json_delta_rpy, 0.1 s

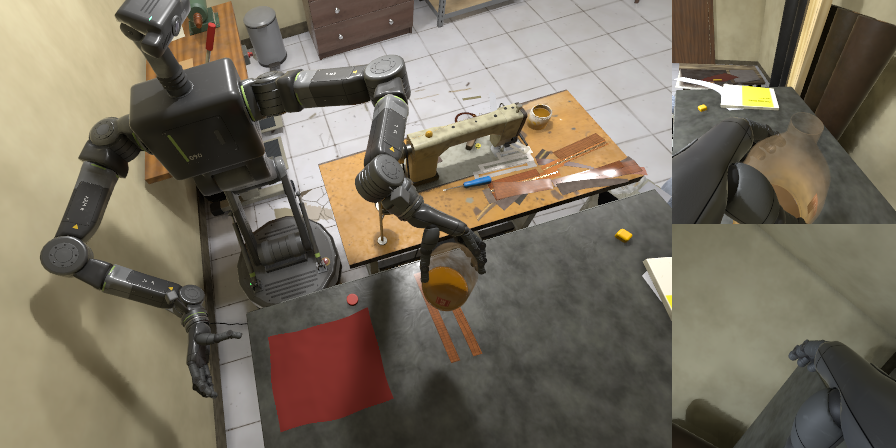R 625 -63 165, 59 81 7, 81 -59 3, 96, tips 15 -22 117, 21 115 118, 4 116 120, -13 117 116, -28 114 96. L 638 465 367, 75 -10 -66, -13 -99 0, 89, tips 15 5 125, 21 -99 126, 4 -100 126, -13 -98 122, -27 -96 107. Camera 862 275 1039, -51 1 -86, 25 96 -14

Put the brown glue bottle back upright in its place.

{"left": {"position": {"x": -5.9, "y": 21.5, "z": -3.6}, "rotation": {"roll": -0.1, "pitch": 0.0, "yaw": 1.6}, "grip": 0.77}}
